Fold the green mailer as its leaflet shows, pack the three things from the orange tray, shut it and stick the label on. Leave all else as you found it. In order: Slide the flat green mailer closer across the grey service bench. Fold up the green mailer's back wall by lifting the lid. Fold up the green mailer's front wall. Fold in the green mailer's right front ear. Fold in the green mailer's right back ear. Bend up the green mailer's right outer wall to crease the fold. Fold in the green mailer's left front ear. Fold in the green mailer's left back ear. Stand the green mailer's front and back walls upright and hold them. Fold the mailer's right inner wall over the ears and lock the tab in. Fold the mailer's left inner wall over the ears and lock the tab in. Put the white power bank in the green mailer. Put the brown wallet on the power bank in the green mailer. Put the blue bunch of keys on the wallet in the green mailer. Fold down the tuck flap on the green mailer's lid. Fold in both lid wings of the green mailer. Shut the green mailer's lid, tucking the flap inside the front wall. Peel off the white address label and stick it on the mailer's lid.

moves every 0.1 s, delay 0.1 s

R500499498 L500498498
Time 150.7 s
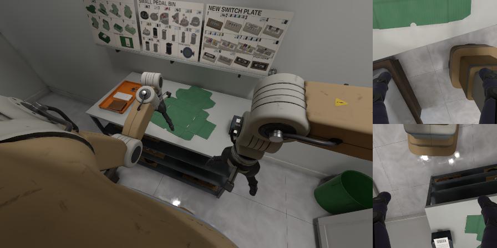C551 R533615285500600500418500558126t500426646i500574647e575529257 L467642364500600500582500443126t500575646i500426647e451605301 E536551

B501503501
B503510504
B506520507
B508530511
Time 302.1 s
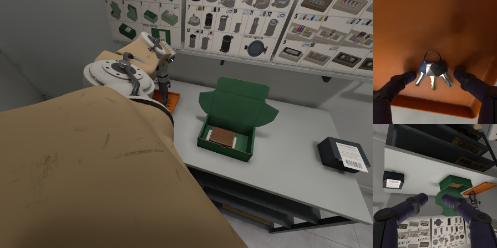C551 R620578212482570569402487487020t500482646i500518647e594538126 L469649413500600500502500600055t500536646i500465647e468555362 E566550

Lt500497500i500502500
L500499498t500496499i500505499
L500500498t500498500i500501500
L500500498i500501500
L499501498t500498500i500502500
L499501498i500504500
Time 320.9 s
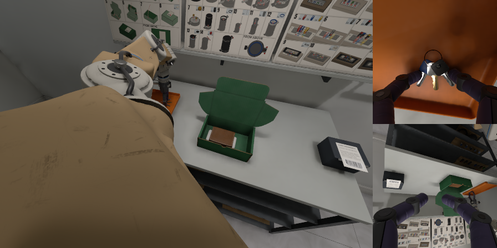C551 R620578212482570569402487487020t500482646i500518647e594538126 L469650414500600500504500600038t500528645i500473646e468554362 E566550

L499500499i500506499
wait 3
L500494499
L500487498
L500479496t500496499i500505499
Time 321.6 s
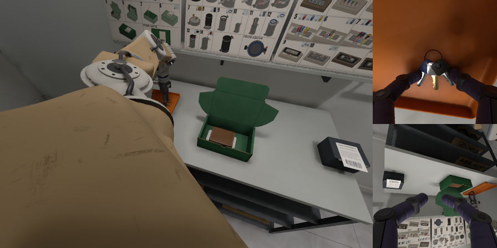C551 R620578212482570569402487487020t500482646i500518647e594538126 L469649414500600500504500600036t500527645i500475646e468553362 E566550

L502474490t500497500i500504500
L508479478t500498501i500501502
L508488479t500498501
L503495489t500500501i500500501
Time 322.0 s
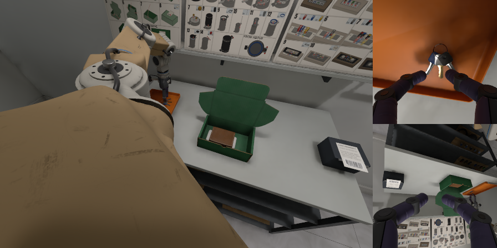C551 R620578212482570569402487487020t500482646i500518647e594538126 L471641410500600501503499600027t500523645i500480645e459545362 E566550

Lt500496499i500507498
Lt500498500i500501500
Li500499500
hold
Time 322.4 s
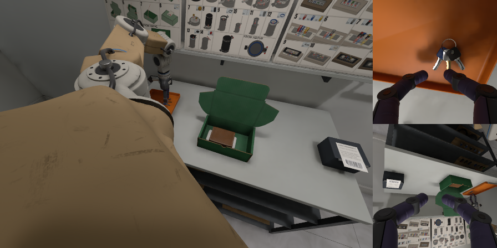C551 R620578212482570569402487487020t500482646i500518647e594538126 L472640408499600500504500600021t500521645i500483646e457545362 E566550

L497500503500508500500
L493502510500519500500
L491504514500526500500
L491505515500527500500t500501500i500499500
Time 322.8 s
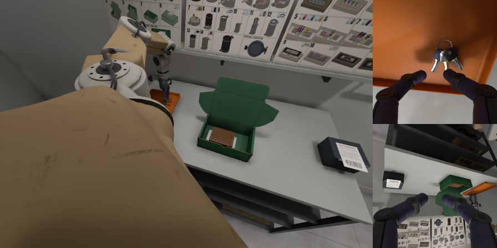C551 R620578212482570569402487487020t500482646i500518647e594538126 L471641409500600500512500599024t500521646i500480646e460546362 E566550

L492505514500525500500
L493505512501522499500
L494506510501519499500
L494507508501516500500
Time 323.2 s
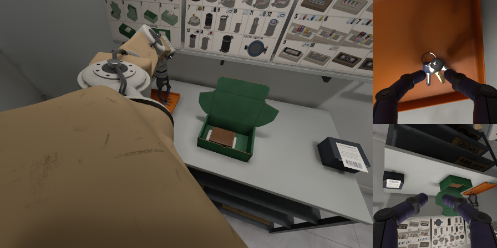C551 R620578212482570569402487487020t500482646i500518647e594538126 L467644416500600499550500587026t500522646i500479646e468551362 E566550

L496504505501510500500
L498501502
hold
hold
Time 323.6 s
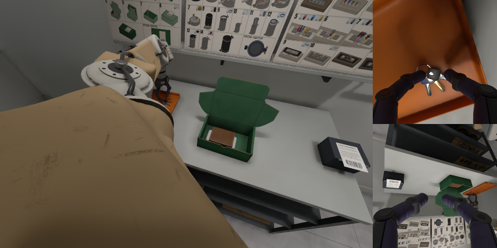C551 R620578212482570569402487487020t500482646i500518647e594538126 L466647419500600500563500578026t500522646i500479646e471556362 E566550

L500501498500502500500e504508498
L500504498500504500500e506510498
L500505498500504500500e505509498
L500503498e504508498
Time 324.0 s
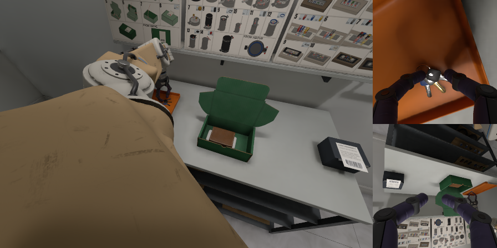C551 R620578212482570569402487487020t500482646i500518647e594538126 L466648419500600500565500576026t500522646i500479646e471558361 E566550

L500501498
hold
hold
hold
L500499498
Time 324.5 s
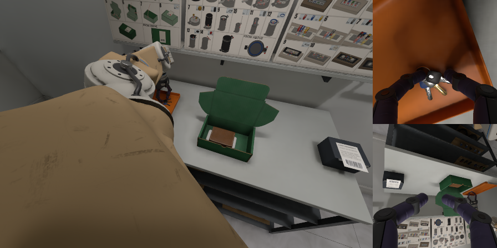C551 R620578212482570569402487487020t500482646i500518647e594538126 L466649418500600500566500575026t500522646i500479646e472560361 E566550

L500500498
L500500498
L499500499
L499500498t500496499i500505499
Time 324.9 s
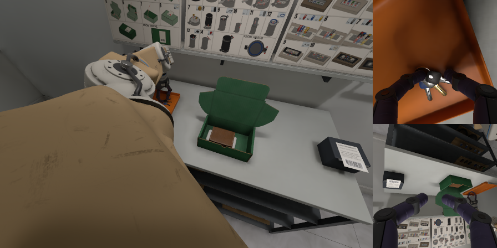C551 R620578212482570569402487487020t500482646i500518647e594538126 L466650418500600500566500575026t500521646i500479646e472561361 E566550

Lt500493498i500510497
L499500498t500491497i500513496
Lt500495499i500508498
Li500505499
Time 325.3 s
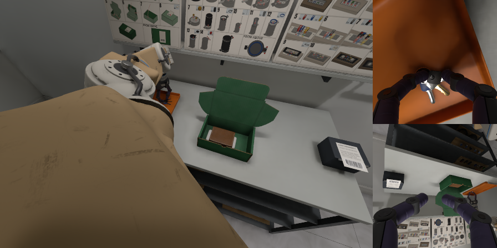C551 R620578212482570569402487487020t500482646i500518647e594538126 L466650418500600500566500575016t500517644i500484645e472561361 E566550

L500500498
hold
Lt500498500i500505499
hold
L499500498
hold
L500500498
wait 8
L500496498
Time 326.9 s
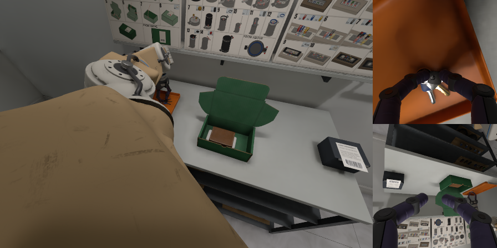C551 R620578212482570569402487487020t500482646i500518647e594538126 L466650419500600500566500575012t500514644i500485645e472561361 E566550

L500491498
L499486498t500497500i500505499
L499483498i500504499
L500481497t500497500i500505499
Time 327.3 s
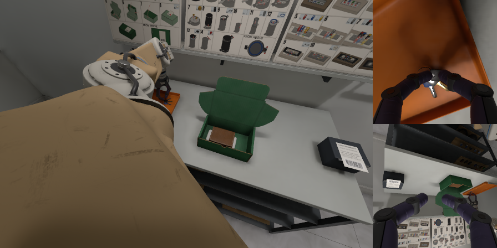C551 R620578212482570569402487487020t500482646i500518647e594538126 L466647418500600500566500575007t500513644i500489644e471558361 E566550

L499481497t500496499i500506498
L500487497t500499502i500500503
Lt500499502
Lt500499502i500499503
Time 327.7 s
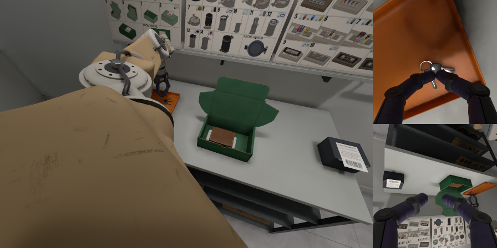C551 R620578212482570569402487487020t500482646i500518647e594538126 L466641418500600500567500575001t500510645i500493645e471553362 E566550

Lt500496500i500503500
Lt500502502i500498502
Lt500521506i500478506
Lt500543506i500453505
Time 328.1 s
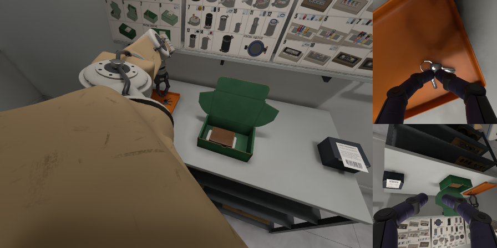C551 R620578212482570569402487487020t500482646i500518647e594538126 L466641418500600500567500575000t500508646i500492647e471553362 E566550

Lt500557499i500447500
Li500461497
Lt500525493i500472493
Lt500510496
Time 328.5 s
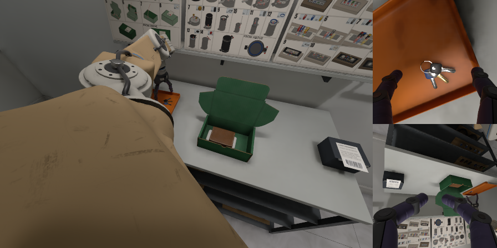C551 R620578212482570569402487487020t500482646i500518647e594538126 L466641418500600500566500575106t500564650i500441651e471553362 E566550

Lt500505498
Lt500501500
Lt500501500
Lt500498500i500502500
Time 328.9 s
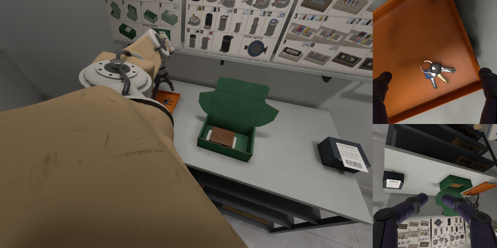C551 R620578212482570569402487487020t500482646i500518647e594538126 L466641418500600500566500575126t500574646i500426646e471553362 E566550

L500498498500498500500t500495501i500506502
L500498498500495500500t500499500i500501500
L501498498500493500500t500497501i500506502
L501498497501493500500t500485504i500524505
L501499497501493500500t500497499i500503499
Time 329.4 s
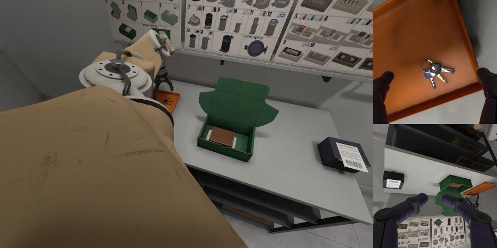C551 R620578212482570569402487487020t500482646i500518647e594538126 L466641418500600500562500579125t500571647i500430647e471554362 E566550

L501499497500493500500t500500498i500498497
L501499497500493500500t500504497i500493496
L501498498500493500500t500499499i500500498
L501498497500492500500t500495500i500504500
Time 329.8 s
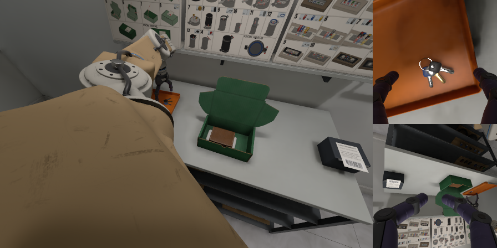C551 R620578212482570569402487487020t500482646i500518647e594538126 L467641418500600500555500584113t500566647i500437648e471553362 E566550

L501499497500493500500t500493501i500507501
L500499497500493500500t500499500i500501500
L501498498500493500500t500497500i500504500
L501498498500493500500
